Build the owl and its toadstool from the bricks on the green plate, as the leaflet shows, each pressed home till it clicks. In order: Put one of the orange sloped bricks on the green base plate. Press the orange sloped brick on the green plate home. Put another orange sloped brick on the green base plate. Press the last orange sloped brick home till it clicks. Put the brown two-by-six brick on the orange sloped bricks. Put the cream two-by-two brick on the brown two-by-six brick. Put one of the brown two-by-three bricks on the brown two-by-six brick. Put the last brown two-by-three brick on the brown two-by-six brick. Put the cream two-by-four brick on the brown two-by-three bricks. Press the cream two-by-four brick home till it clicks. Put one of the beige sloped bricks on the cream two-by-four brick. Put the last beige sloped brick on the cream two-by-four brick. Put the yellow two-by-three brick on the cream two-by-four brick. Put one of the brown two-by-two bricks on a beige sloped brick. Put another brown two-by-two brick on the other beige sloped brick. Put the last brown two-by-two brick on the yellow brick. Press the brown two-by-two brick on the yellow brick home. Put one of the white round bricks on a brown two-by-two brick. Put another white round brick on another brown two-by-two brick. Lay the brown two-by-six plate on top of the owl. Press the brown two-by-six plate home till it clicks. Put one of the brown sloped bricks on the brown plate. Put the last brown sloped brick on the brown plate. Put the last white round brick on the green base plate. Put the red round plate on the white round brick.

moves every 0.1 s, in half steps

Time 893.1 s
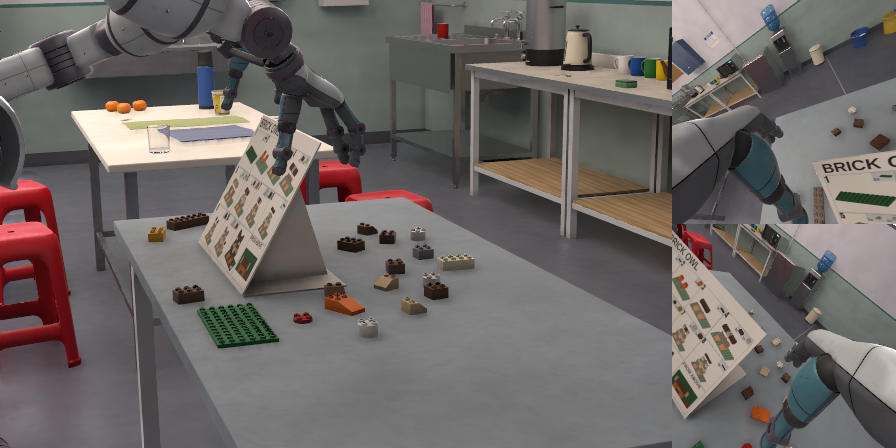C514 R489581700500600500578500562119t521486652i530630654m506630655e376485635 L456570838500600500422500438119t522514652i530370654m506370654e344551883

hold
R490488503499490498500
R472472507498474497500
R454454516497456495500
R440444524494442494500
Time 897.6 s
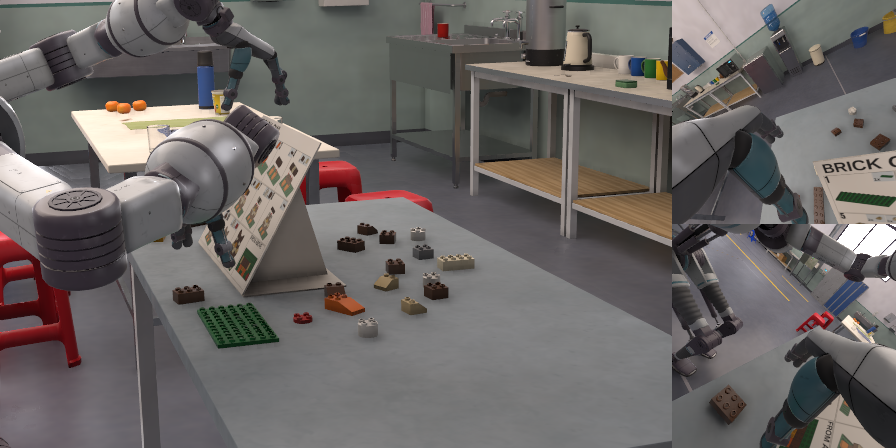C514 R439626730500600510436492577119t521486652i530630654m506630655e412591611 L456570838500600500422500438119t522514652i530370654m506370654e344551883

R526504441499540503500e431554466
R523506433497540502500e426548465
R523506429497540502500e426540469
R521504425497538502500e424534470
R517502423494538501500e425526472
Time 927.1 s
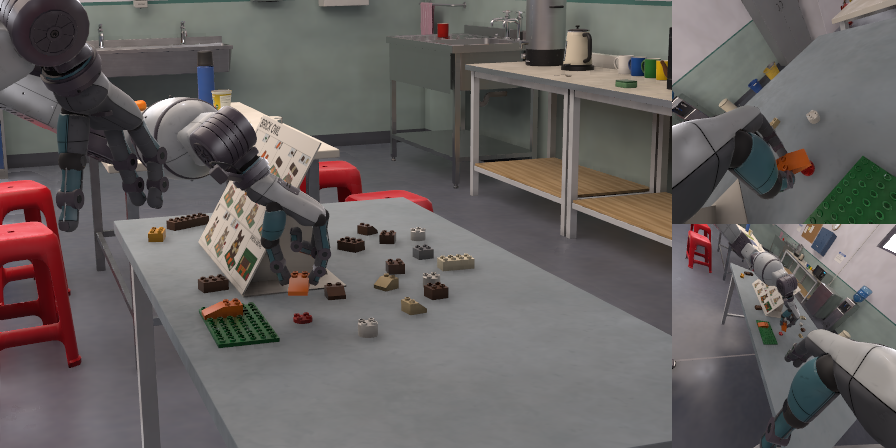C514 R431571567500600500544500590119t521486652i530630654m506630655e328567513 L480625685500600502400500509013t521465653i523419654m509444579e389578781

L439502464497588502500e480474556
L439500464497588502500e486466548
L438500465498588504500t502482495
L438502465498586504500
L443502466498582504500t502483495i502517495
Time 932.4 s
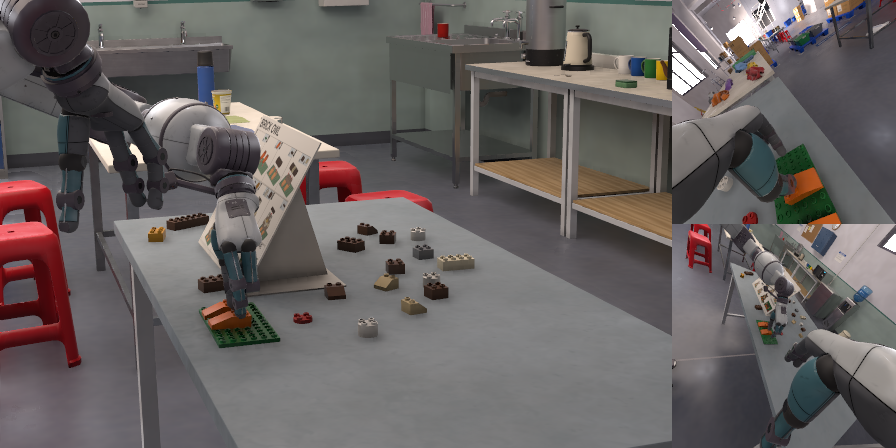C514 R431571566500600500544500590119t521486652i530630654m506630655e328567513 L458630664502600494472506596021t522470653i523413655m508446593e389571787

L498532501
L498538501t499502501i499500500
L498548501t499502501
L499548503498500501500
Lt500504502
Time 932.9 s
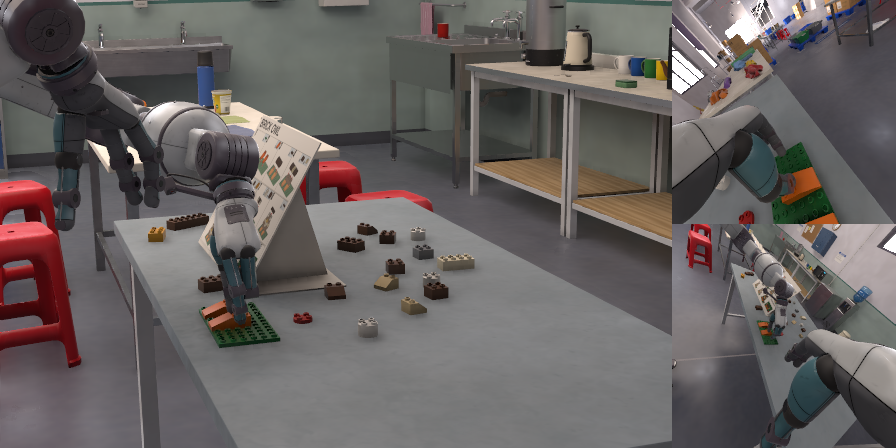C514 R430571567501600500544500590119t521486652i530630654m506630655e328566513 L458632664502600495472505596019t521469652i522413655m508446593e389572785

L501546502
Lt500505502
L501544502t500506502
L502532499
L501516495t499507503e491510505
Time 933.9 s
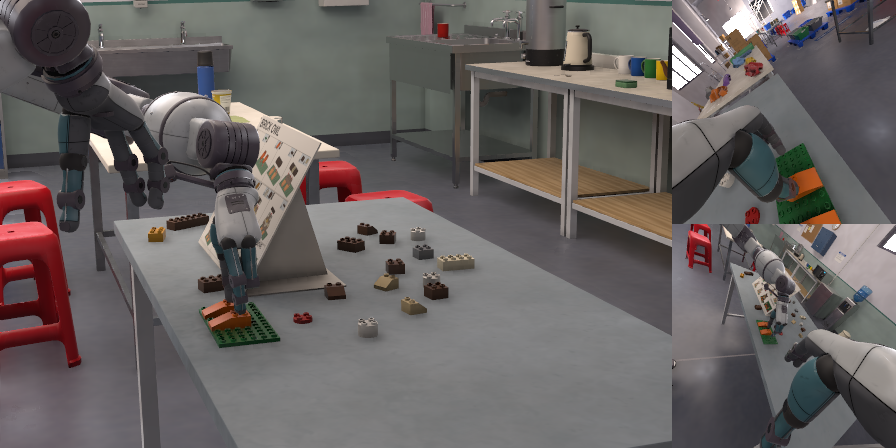C514 R431571566500600500544500590119t521486652i530630654m506630655e328567513 L457627667501600499470501595031t521479654i522410655m508446593e390568788

L460486602503494501500t500496499e444478586
L456492619500492500500e426480599
L455498624498492501500e415482596
L454502627499492503500e409482590
L455502624501492502500e406478585
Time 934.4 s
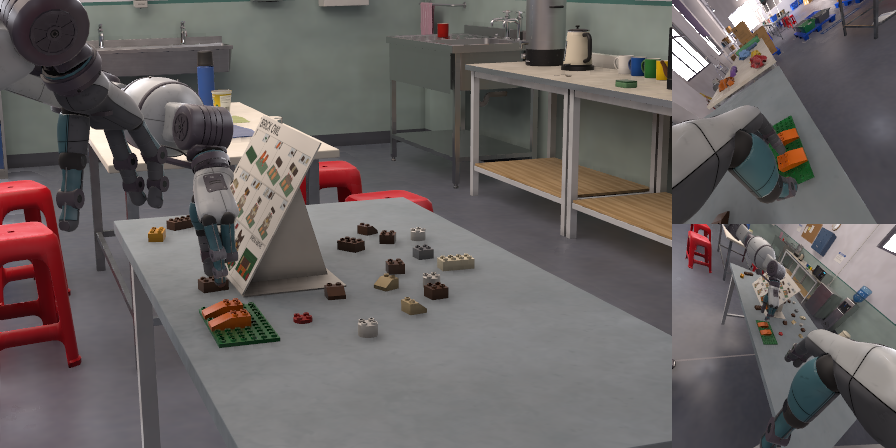C514 R431571567500600500544500590119t521486652i530630654m506630655e328567513 L447625694501600500464501593027t521475654i522409655m508446593e370563812

L455504624501492502500e404476577
L455502624501494502500e401474572
L457502625501494502500e400470566
L457506625499492503500e400470559
L458504627499494503500e400466552
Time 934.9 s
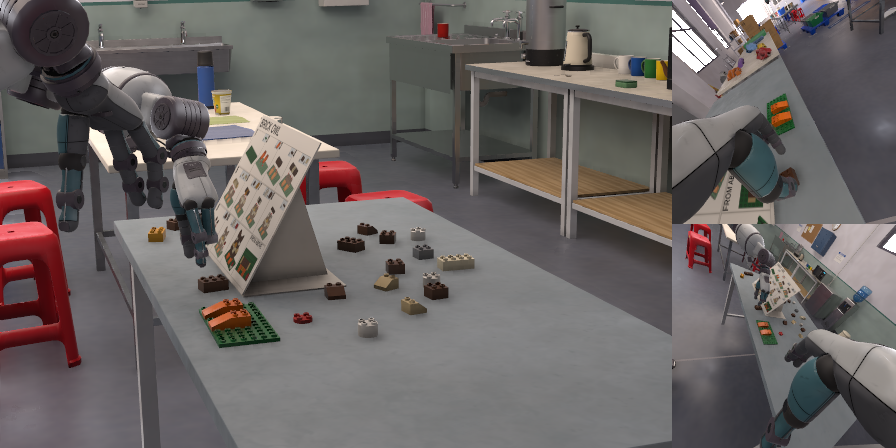C514 R431571567500600500544500590119t521486652i530630654m506630655e328567513 L435625727501600500458500591027t521475654i522409655m508446593e343555831

L458504627501494502500e401464544
L463500626501494502500e407460539
L463502626501494502500
L466502627501494502500
L468502628501494502500
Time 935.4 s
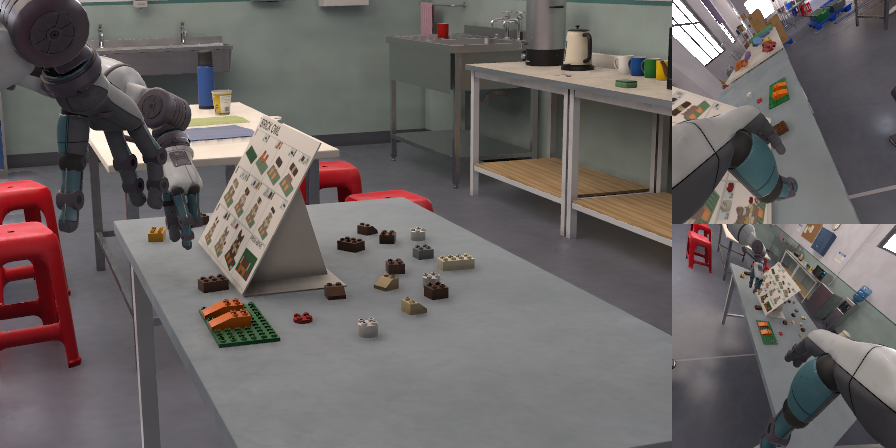C514 R431571566500600500544500590119t521486652i530630654m506630655e328567513 L423625764500600500452500588027t521475654i522409655m508446593e317546841

L474502629501494502500
L478500629500494500500
L482498631500492500500e449468509
L485500632501490502500e462470506
L491498631501490502500
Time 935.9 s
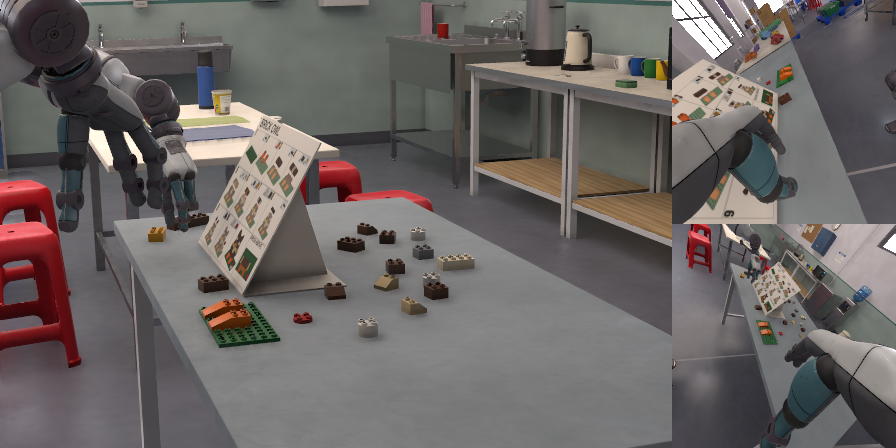C514 R431571566500600500544500590119t521486652i530630654m506630655e328567513 L418625795500600499447501585027t521475654i522409655m508446593e301538843

L495500630501490502500
L498502631503490501500
L501502632502488499500
L501508632503488501500
L504510630503488501500e516504500
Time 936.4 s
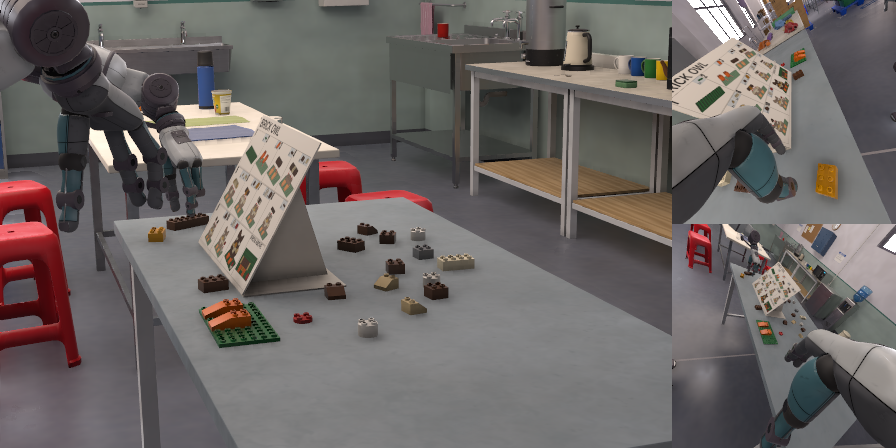C514 R431571566500600500544500590119t521486652i530630654m506630655e328567513 L416625830500600499439501579027t521475654i522409655m508446593e298537843

L506514621503488501500e525508499
L507514614502488499500e527512498
L505516592501490502500e528514497
L504514570503492501500
L503510537
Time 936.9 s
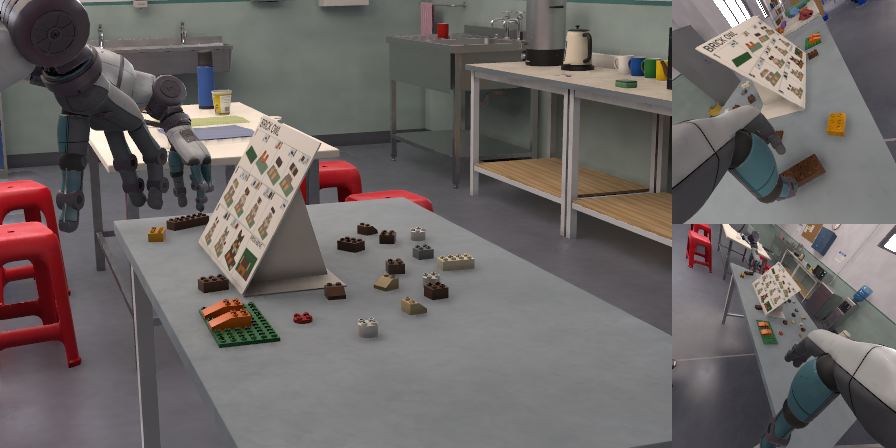C514 R431571567500600500544500590119t521486652i530630654m506630655e328567513 L417629861500600499431500573027t521475654i522409655m508446593e305540843

hold
hold
hold
L493514492
L488528488t500498500i499502500
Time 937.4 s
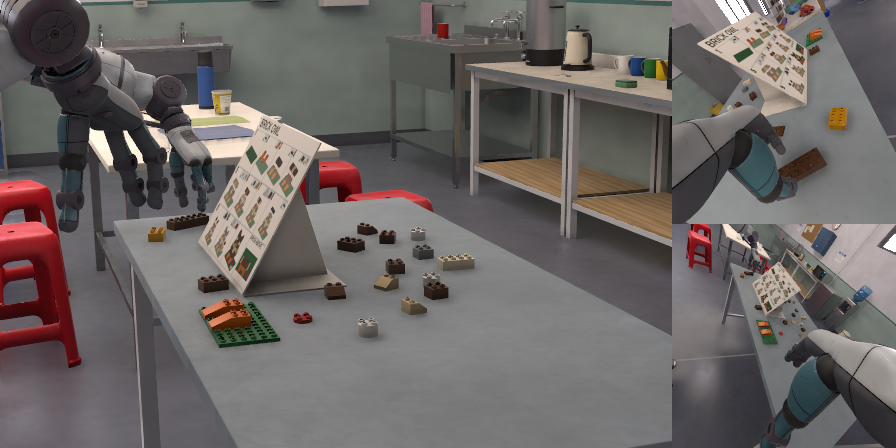C514 R431571566500600500544500590119t521486652i530630654m506630655e328567513 L417630862500600500431500572027t521475654i522409655m508446593e305541843

L486532488i499501500
L488526488t501491499i501508499m500500498
L493520492t500498500i500502500m501500500
L499514498t500497500i500503500
L500510500t500489498i501511498m500500498
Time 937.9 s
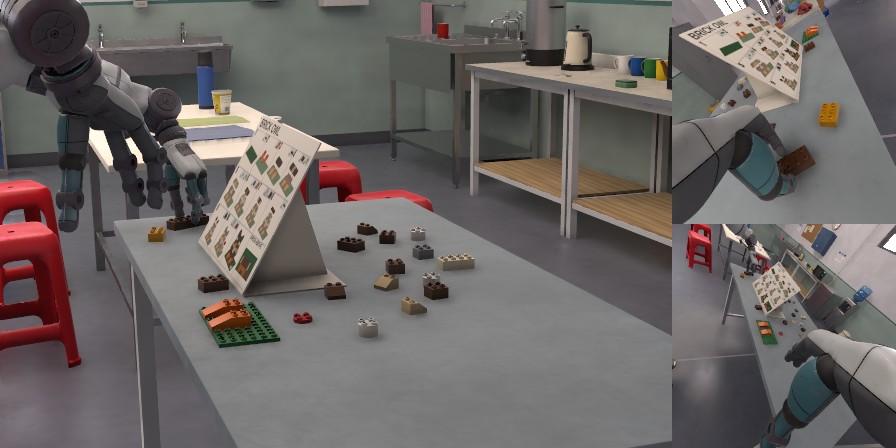C514 R431571566500600500544500590119t521486652i530630654m506630655e328567513 L415637860500600500431500572020t522470653i522413655m509446593e304542843

Lt499498500i500502500m499500500
Lt500502500
Lt501491498i501508498m500499500
L500502500t502477494i503522494m501500496
L500500500t503470490i505529490
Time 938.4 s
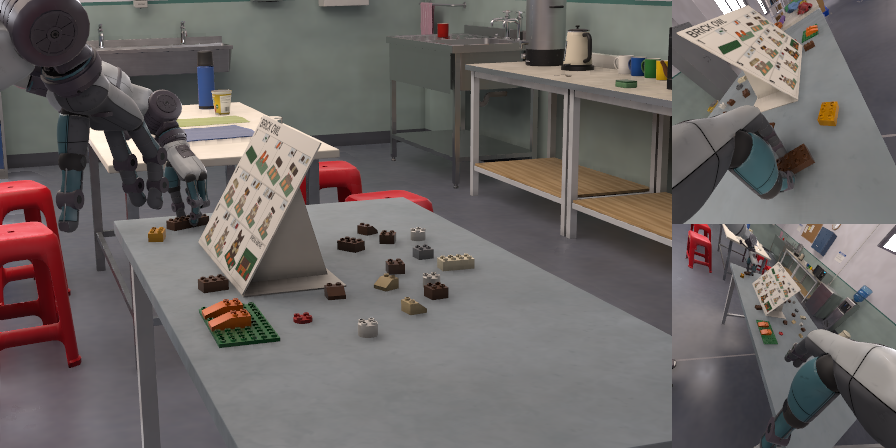C514 R431571566500600500544500590119t521486652i530630654m506630655e328567513 L415638860500600500431500572012t522464653i523419654m509446589e304542842

L500488500m500500496
L501472497t503471490i505528490m500500496
L499458482500504500500m500500496
L498454457500510500500m500500496
L497456423498518501500t504473491i504527491m500500496
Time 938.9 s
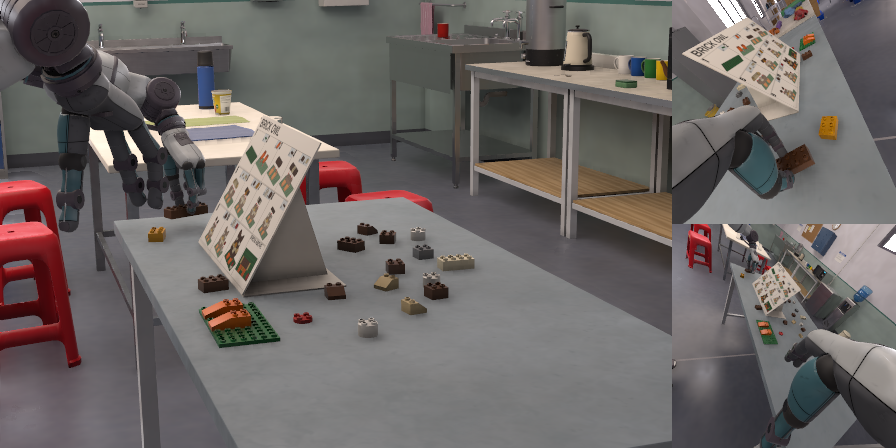C514 R431571567500600500544500590119t521486652i530630654m506630655e328567513 L414629854500600501434500575011t521464652i524419654m509446583e301539843

L497462393498522501500e483478503
L499472373498524501500t503474492i503525492m500499497e489482502
L499478368500524500500t503475492i503524492
L502486365498522501500t503477493m500499498
L502488365497518499500t503478493i503522493
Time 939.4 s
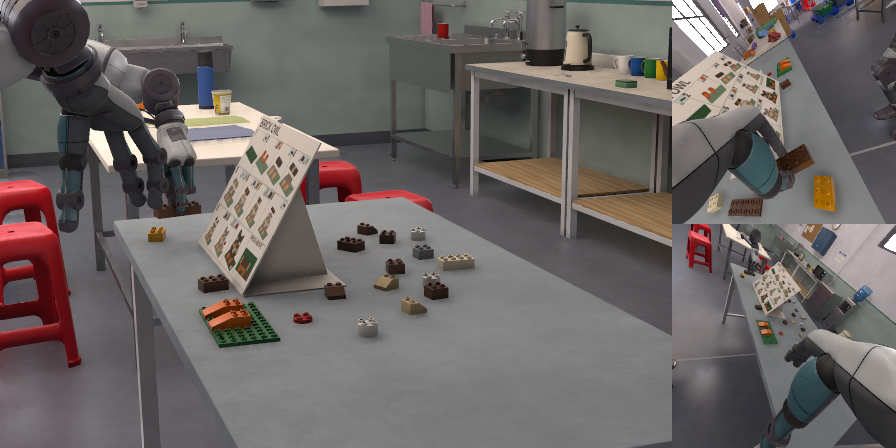C514 R431571566500600500544500590119t521486652i530630654m506630655e328566513 L414623823500600501450499587012t521464653i523418654m509444579e298536843

L505490362497514499500
L505492362498512501500t503479494e525508499
L508494363e531510498
L513492365t503478493e537514497
L516494365497494499500e539518496
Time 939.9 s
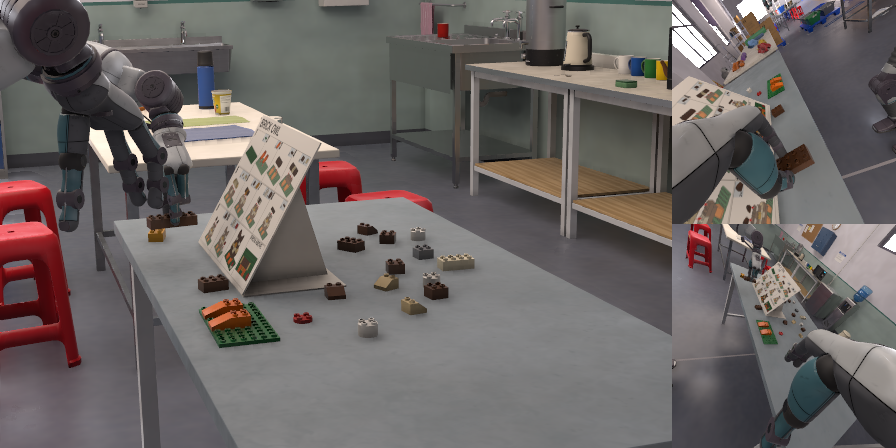C514 R431571566500600500544500590119t521486652i530630654m506630655e328566513 L416620787500600501457499590013t521464653i523418654m509444579e305539843

L519496366497486499500e544522493
L524496367499478498500e548526490
L529496367499472498500e560524488
L532500372499464498500e564532483
L536496379499460498500t504477493i504523493e570540477
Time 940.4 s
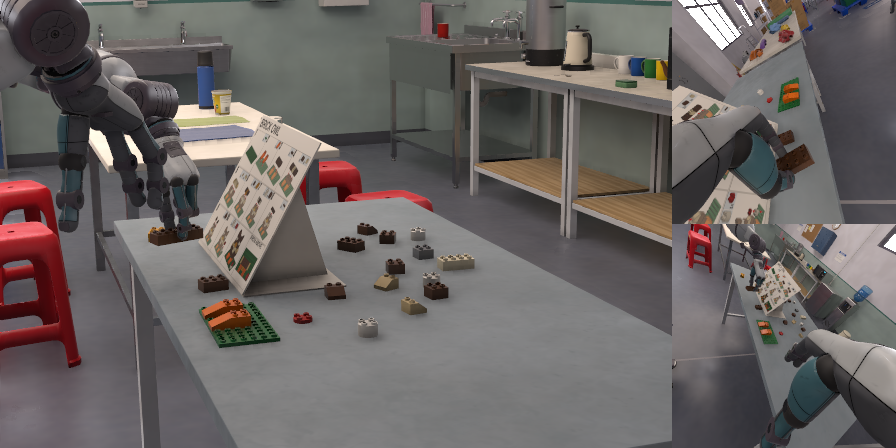C514 R431571566500600500544500590119t521486652i530630654m506630655e328566513 L424619749499600501436499577012t521464653i523418654m509444579e320546840

L539500384499456498500
L539504389499452498500
L544504389499450498500
L548506388501446497500
L551508386501444497500e609586413
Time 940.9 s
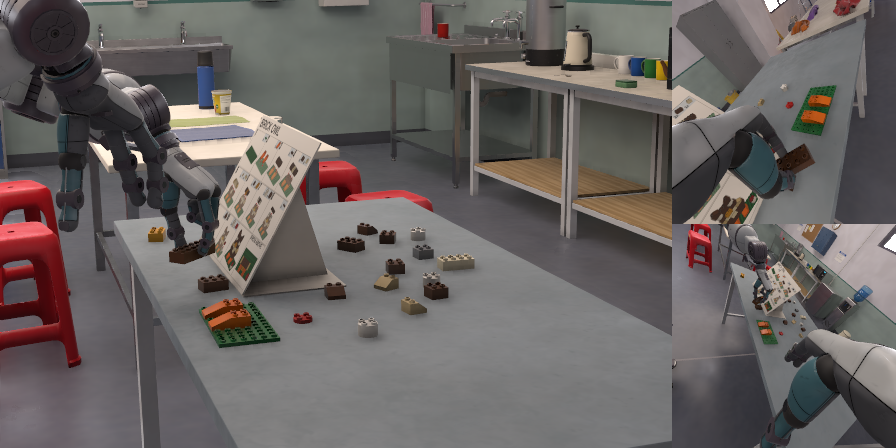C514 R431571567500600500544500590119t521486652i530630654m506630655e328566513 L436620719499600500409499541012t522464653i524419654m509444579e344563828

L553508385501444497500t503478493i503522493e613584396
L556512386502444499500e615580379
L555514389502444499500e610576363
L554516391503446498500e600566358
L550520399503448498500e585556357
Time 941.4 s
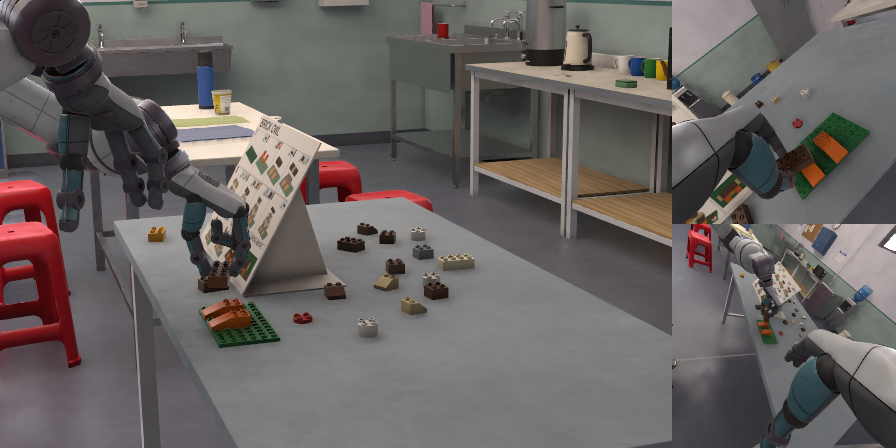C514 R431571567500600500544500590119t521486652i530630654m506630655e328566513 L450623690499600499400499492013t522464653i523419654m509444579e372583797

L540524418503458498500e564544379
L530528441503470498500e540532409
L518520468502482499500
hold
L499504503
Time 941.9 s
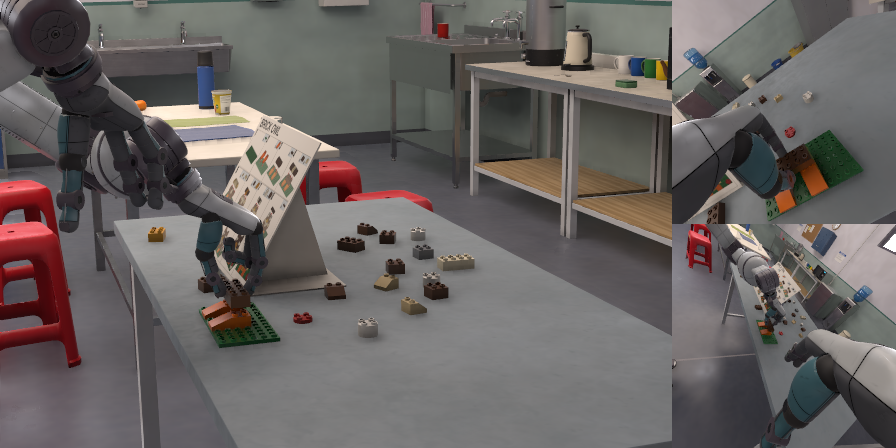C514 R431571566500600500544500590119t521486652i530630654m506630655e328566513 L456627679500600500404500473013t522464653i523419654m509444579e382590776

hold
L500502500
hold
hold
L500502500
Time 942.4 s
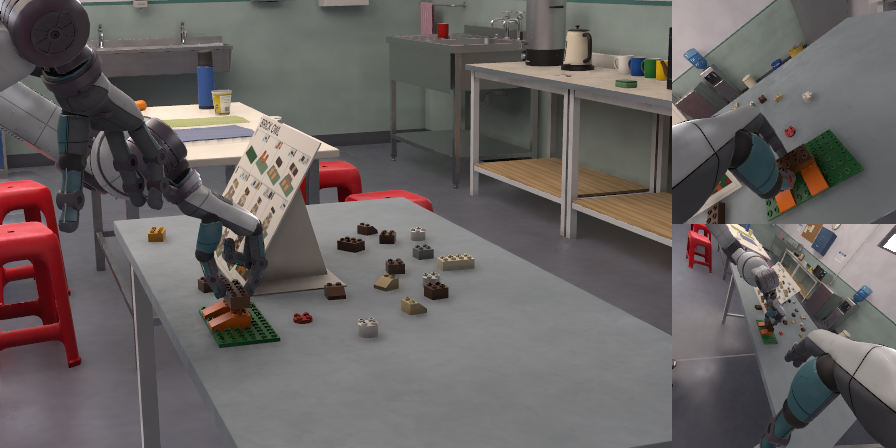C514 R431571566500600500544500590119t521486652i530630654m506630655e328566513 L456627679500600500404500473013t522464653i523419654m509444579e382590777

hold
hold
hold
L501506502502498499500
L500510504
L499514505
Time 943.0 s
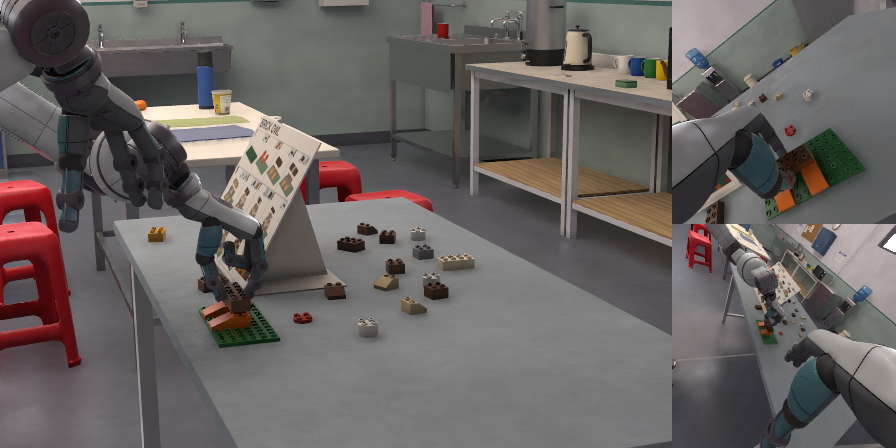C514 R431571566500600500544500590119t521486652i530630654m506630655e328566513 L456629679500600500404500472013t522464653i523419654m509444579e382591776

L499512503
L499508498
L498504497
L498504501
L500504504
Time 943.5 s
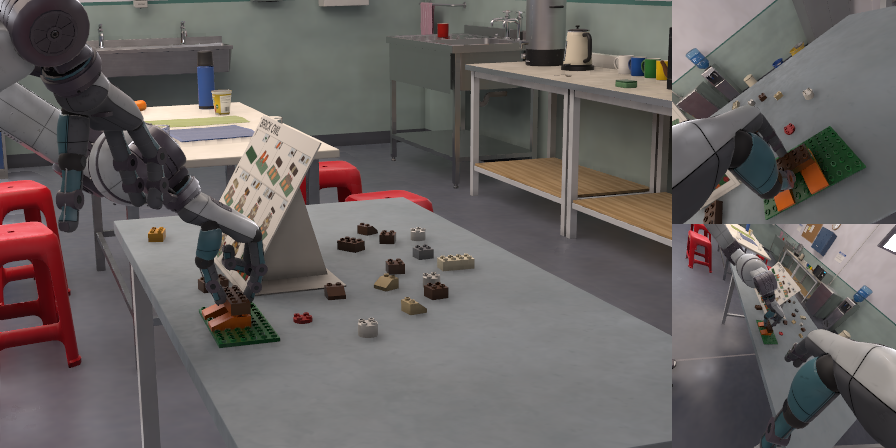C514 R431571566500600500544500590119t521486652i530630654m506630655e328566513 L456630680501600500404501472012t522464653i523419654m509444579e381591776

L504504502
L504504500t502474491i504526491
L503506498t503472490i505528490
L500508500
L498516501
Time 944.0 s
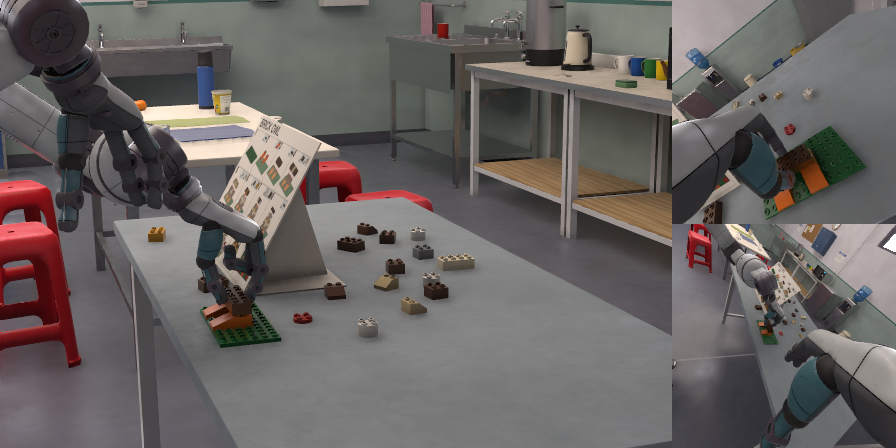C514 R431571567500600500544500590119t521486652i530630654m506630655e328566513 L456630680501600500404501472012t522463652i524418654m509444579e381591776

L498524501
L498530501i504529490e496506500
L498536501t502472491e494506501
L498532501
L498532501501500502500
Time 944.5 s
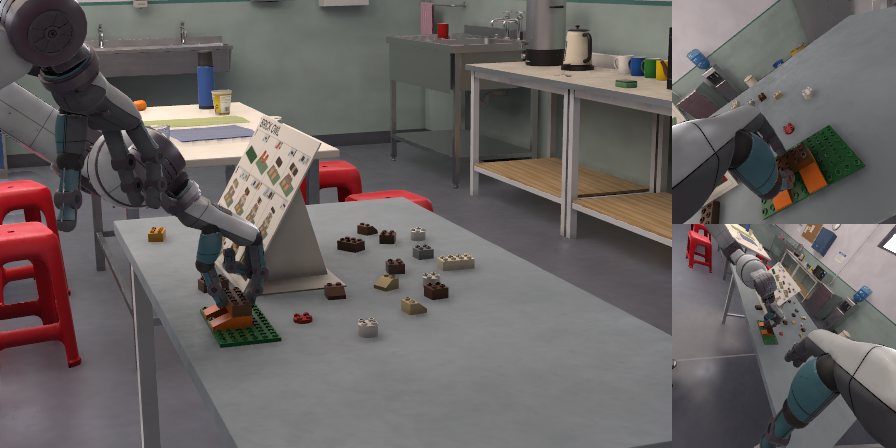C514 R430571566500600500544500590119t521486652i530630654m506630655e328566513 L456632680502600500404502472012t521463652i523418654m509444579e380591777

hold
hold
L498520501t502479494i503522494
L498512501t501493498i501508498
L498508501t500501500i500501500
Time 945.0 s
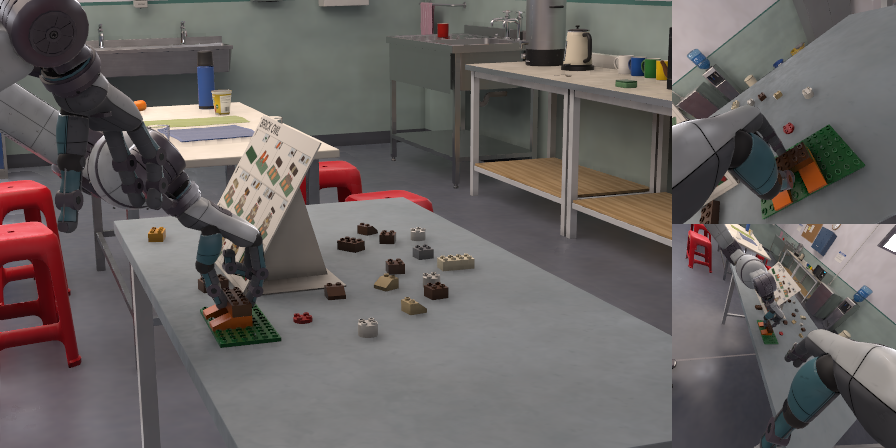C514 R431571566500600500544500590119t521486652i530630654m506630655e328567513 L456632680501600501404502472013t521464652i523417654m509444579e380592776

L499504503i500500499
L501500502t500501500i500500499
L500496500i500499500
Lt500502500i500498500
Lt500503500i499497500
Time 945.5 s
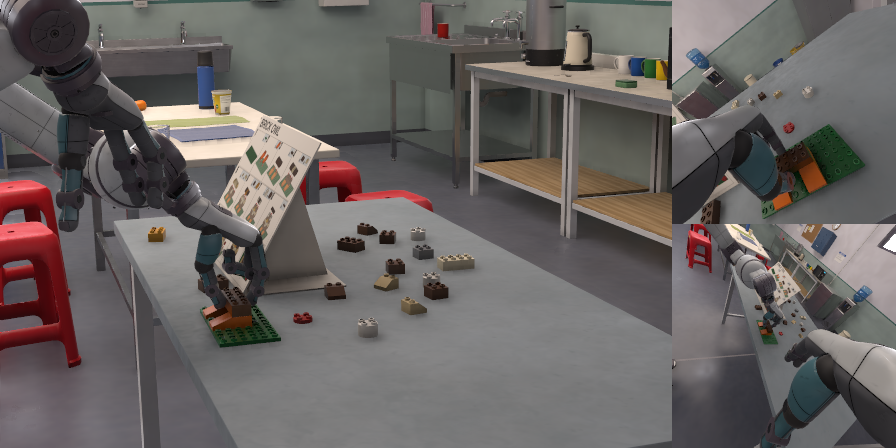C514 R431571567500600500544500590119t521486652i530630654m506630655e328566513 L456632680501600501404501472017t521467652i523414654m509444579e380592776

hold
L500498500t500503500i500499500m500501504
L500492500t500503501m500500507
L500482500t501505501i500498501m500500507
L501458502t500505501i499497501m500500507e515482503
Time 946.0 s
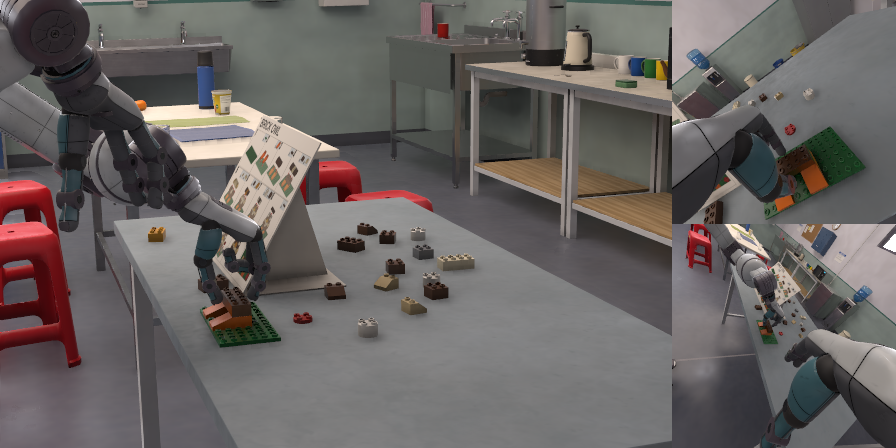C514 R431571567500600500544500590119t521486652i530630654m506630655e328566513 L456629680501600501404501472024t521472653i522411655m509445586e381591776

L503432505499500503500t500503500m500501506e522470506
L506404515499502503500i500499500m500500503e526458513
L509388527501504502500m499500503e528450520
L513382546503506501500e524442532
L518384559504508502500m500500502e515438542
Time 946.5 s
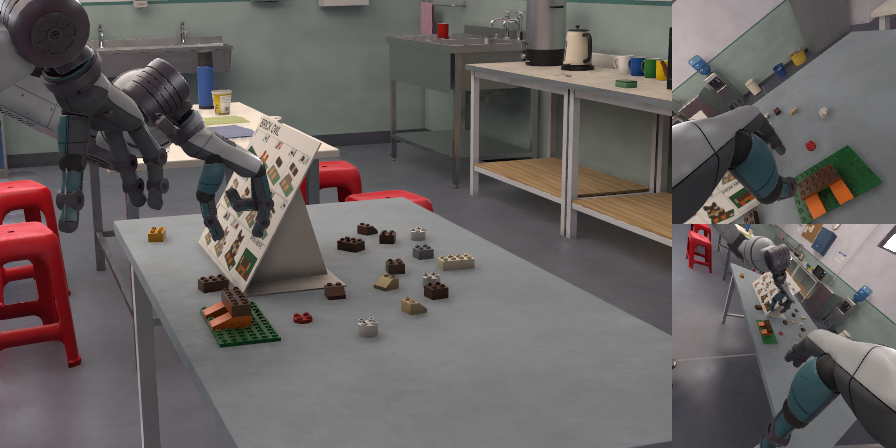C514 R431571566500600500544500590119t521486652i530630654m506630655e328567513 L458602687500600502403501476026t521474653i522409655m508446592e387580781

L524392576504510502500e504434554
L528404588504512502500e494438564
L533416599504512502500e483440570
L534424605504514502500e473444572
L535434611503518501500e464448572
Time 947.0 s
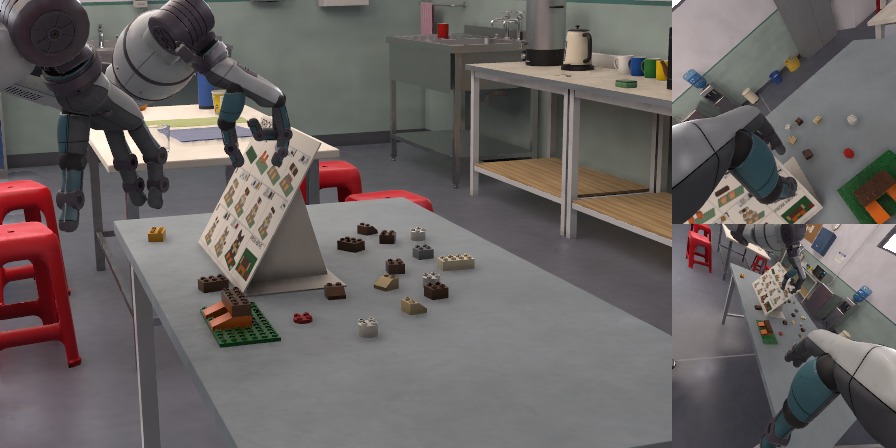C514 R431571566500600500544500590119t521486652i530630654m506630655e328567513 L466578712499600505401500488026t521474653i522409655m509445593e384563798

L536442616504520500500e458454571
L537450618504520500500e455458566
L540454620504522500500e454458560
L540462620504526500500
L541466622504528500500
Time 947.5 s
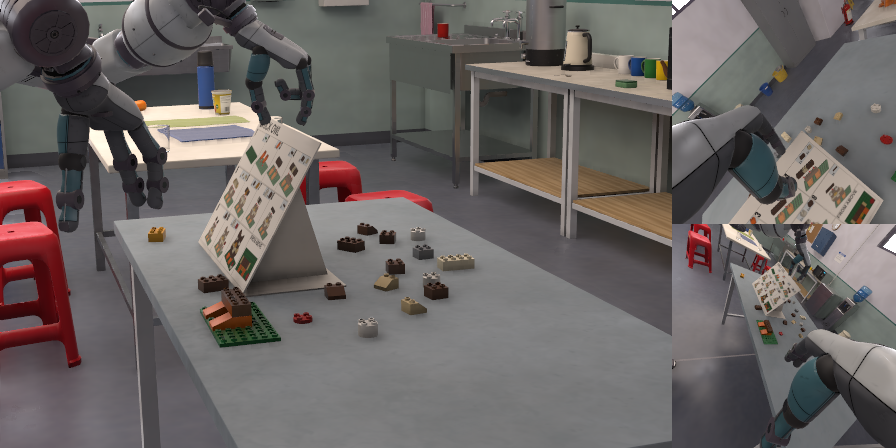C514 R431571566500600500544500590119t521486652i530630654m506630655e328567513 L476566744501600510400500510026t521474653i522409655m509445593e373552815

L540472623504530500500
L538478624506534499500
L536486625505538497500
L534494624505540497500
L527506625505540497500e469486523
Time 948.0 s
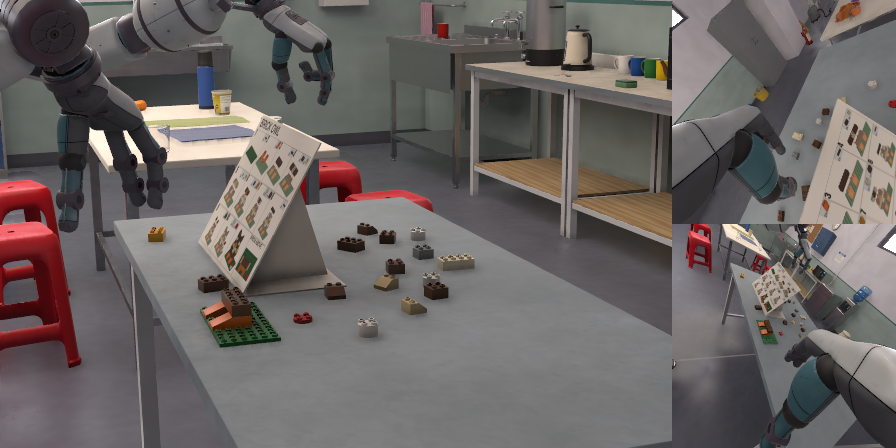C514 R431571566500600500544500590119t521486652i530630654m506630655e328567513 L486561777506599513409499542026t521474653i522409655m509445593e363547823

L518516626505542497500
L508528628505540497500
L497540625505538497500
L487552619506534494500
L480566612506530494500
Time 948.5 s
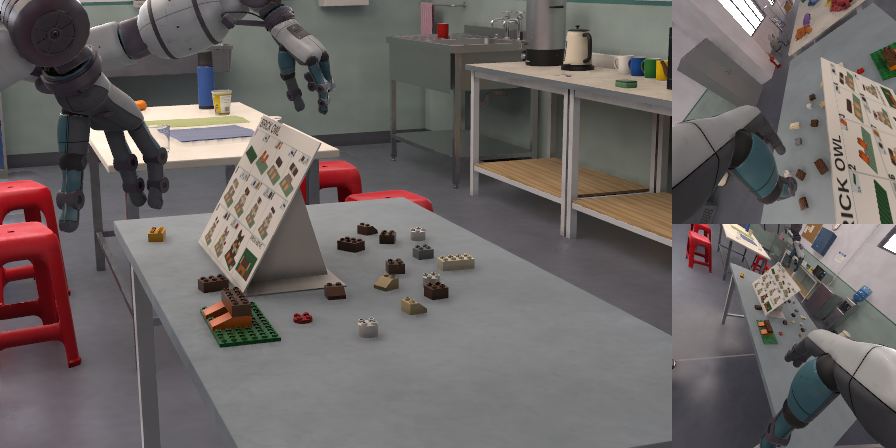C514 R431571567500600500544500590119t521486652i530630654m506630655e328566513 L486571810514598514429500570026t521474653i522409655m509445593e356547827

L476582602505526497500
L476592593503522498500e472522507
L475604580503518498500e475526505
L475612572503516498500e479532500
L477616564503514498500e484536493
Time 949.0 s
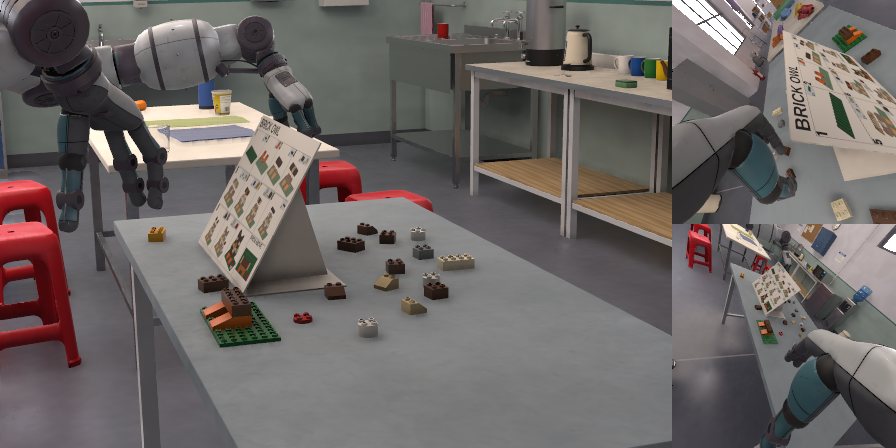C514 R431571566500600500544500590119t521486652i530630654m506630655e328567513 L479598833519597513443500582026t521474653i522409655m509445593e349555829

L478618557503512498500e491538489
L480616549503510498500e496536486
L483610542502508499500e504534484
L489592532502506499500e507528484
L490568522502504499500
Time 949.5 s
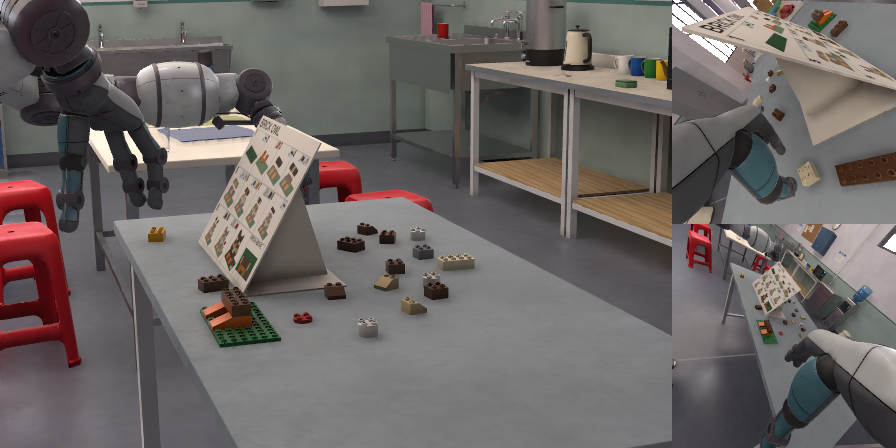C514 R431571567500600500544500590119t521486652i530630654m506630655e328567513 L475626844522597513450500586026t521474653i522409655m509445593e349564825

L493538511
L498512504
hold
hold
hold
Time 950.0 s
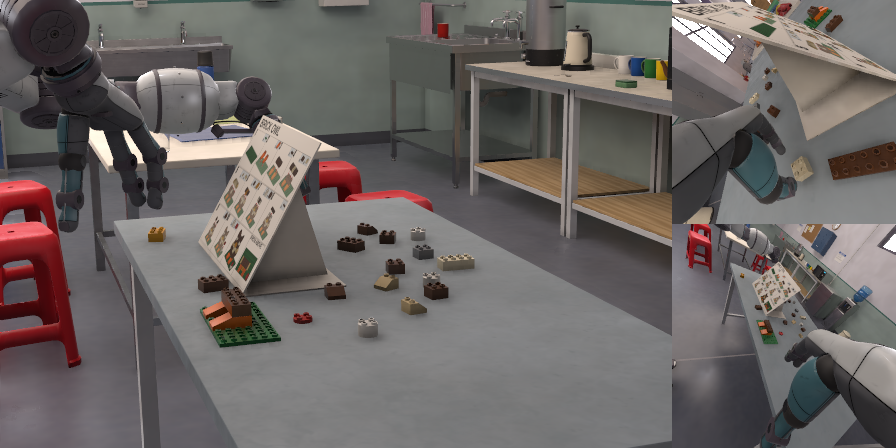C514 R431571566500600500544500590119t521486652i530630654m506630655e328567513 L474629845522597513450500587026t521474653i522409655m509445593e350565824

hold
L501498502500502500500
hold
L500498500500500500500
hold
hold
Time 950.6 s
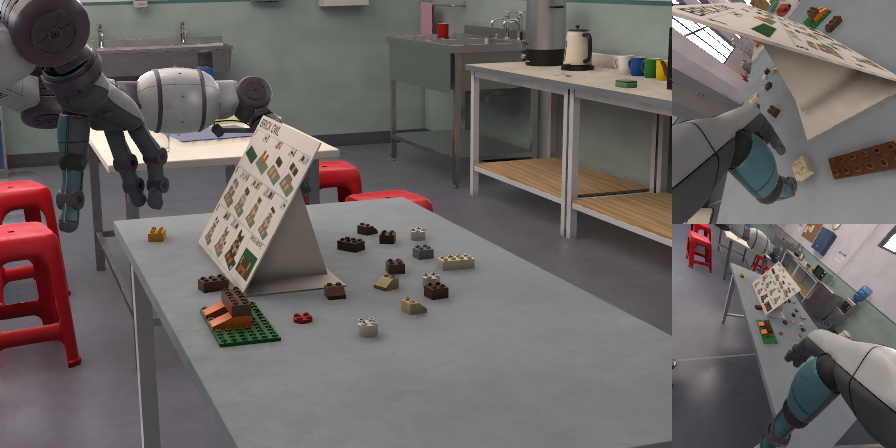C514 R431571566500600500544500590119t521486652i530630654m506630655e328567513 L474628845522597513450500587026t521474653i522409655m509445593e350565824

L496516500
L493532500t500499501i500503500
L492538498t500498500
L495532499t501490498i501511498m500500498
L496524500t500498500i500501500m500500501
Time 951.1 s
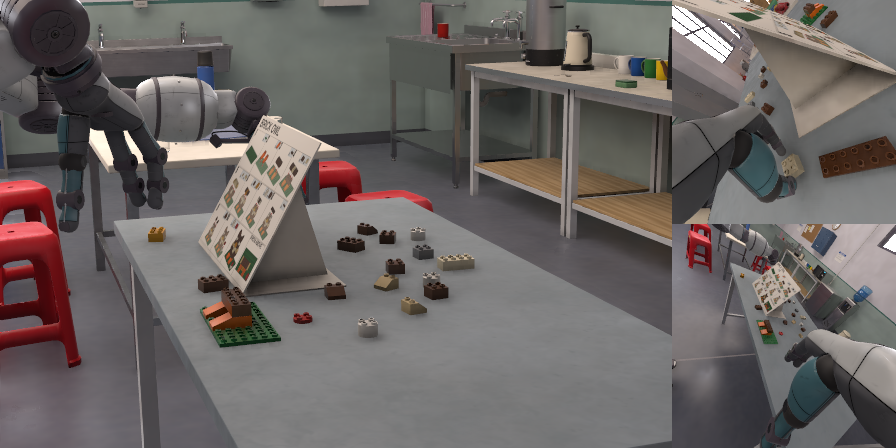C514 R431571567500600500544500590119t521486652i530630654m506630655e328567513 L473635845522597513450500587021t521471653i523414654m509445592e349568823

L498516501t501495499i501506499m500500499
L500508500500502500500t500503501i500498501m500500501
L502506499t500499501i500503501
L502502499t500498501i500503501
Lt500495500i500504500
